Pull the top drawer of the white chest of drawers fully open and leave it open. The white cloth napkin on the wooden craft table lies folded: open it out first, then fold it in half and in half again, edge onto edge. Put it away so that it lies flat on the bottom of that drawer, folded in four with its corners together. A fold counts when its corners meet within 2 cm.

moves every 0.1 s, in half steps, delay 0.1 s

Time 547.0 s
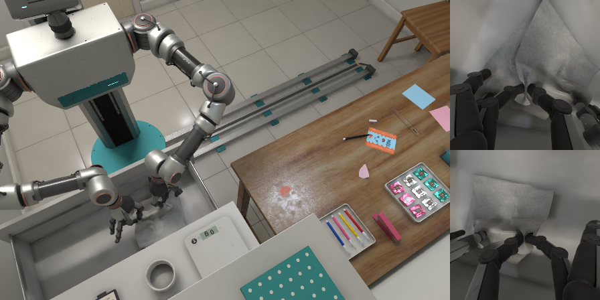C560 R420797342528595488427513433000t500490645i523600632m500507645r477599632e320725338 L441805362493595471448472419001t500511645i523436646m500493644r477436646e500713430

R494502507 L497502505508526510500
R492504506 L497502505506524510500
R495508503 L497506503504514507500
R500510502 L500510500501506502500
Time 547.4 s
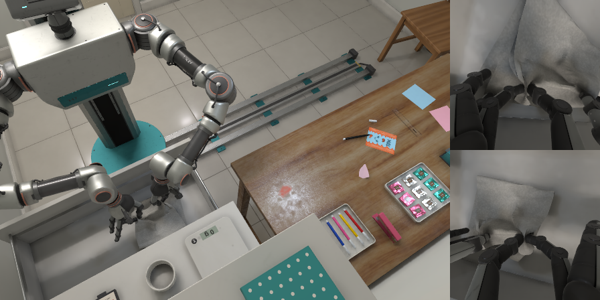C560 R420796343528595488427513433000t500490645i523600632m500507645r477599632e320724338 L440805363482596478437471428001t500511645i523436646m500493644r477436646e502717433

R500512500 L500512500
R500510500 L500512500
R500506500
hold
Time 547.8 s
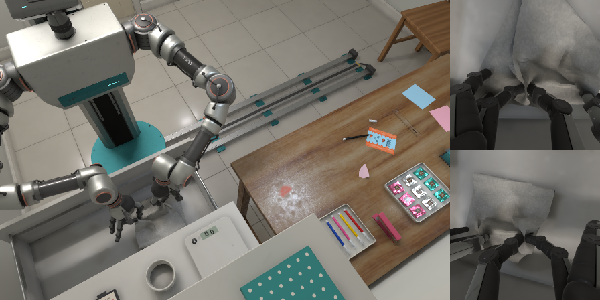C560 R419798343528595488427513433000t500490645i523600632m500507645r477599632e320726338 L440807363480596479435471430001t500511645i523436646m500493644r477436646e501719433

hold
hold
R500500502 L499504504500506500500
R497500505 L498504508500512502500
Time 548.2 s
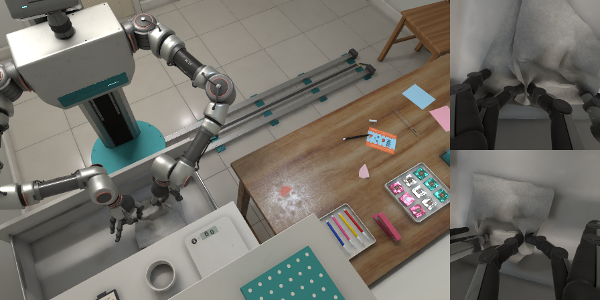C560 R419798343528595488427513433000t500490645i523600632m500507645r477599632e320726338 L440807363481596480434472430001t500511645i523436646m500493644r477436646e501719433

R496500509e496496499 L498502508498514501500
R496500509 L498502508498516501500
R498500508 L498504508500516500500
R498500508e495514503 L498504508500516500500
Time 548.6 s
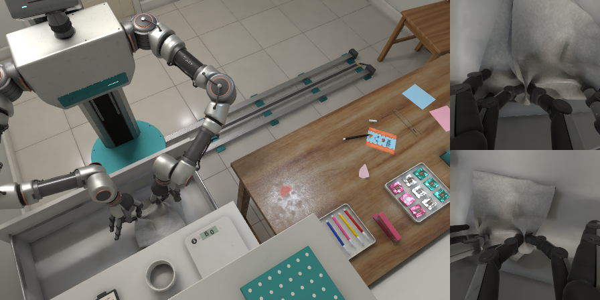C560 R418798345528595488427513433000t500490645i523600632m500507645r477599632e319726338 L439807365478596482427471438001t500511645i523436646m500493644r477437646e502719434

R498500508e493520504 L498502508500516502500
R498502510e493518504 L498502508498516501500
R498500510e495512503 L498504508498516501500
R498500510 L498504508500516500500
